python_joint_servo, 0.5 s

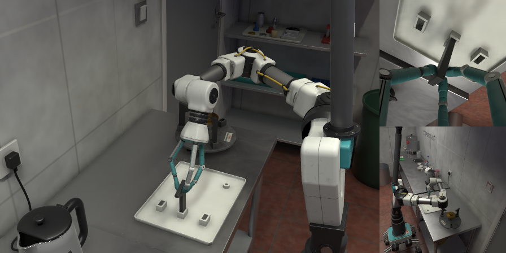R joints 107 37 -90 116 -78 64 79, 435 79 114, 0 47 -89, -100 1 1, 11, tips 0 -17 200, 7 5 199, -8 5 199. Torso joints 213. Base. Camera 37 989 897, 34 -80 -50, -92 -40 2
arm.servo_j([1.871, 0.647, -1.577, 2.028, -1.363, 1.116, 1.371])
arm.gripper.move(0.011)
arm.move_thumb(0.000, -0.017, 0.200)
arm.move_index(0.007, 0.005, 0.199)
arm.move_middle(-0.008, 0.005, 0.199)
torso.move(0.213)
base.move(0.000, 0.000, 0.000)

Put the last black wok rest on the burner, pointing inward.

arm.servo_j([1.882, 0.645, -1.567, 2.027, -1.349, 1.127, 1.374])
arm.gripper.move(0.015)
arm.move_thumb(0.000, 0.004, 0.191)
arm.move_index(-0.017, -0.010, 0.186)
arm.move_middle(0.017, -0.009, 0.186)
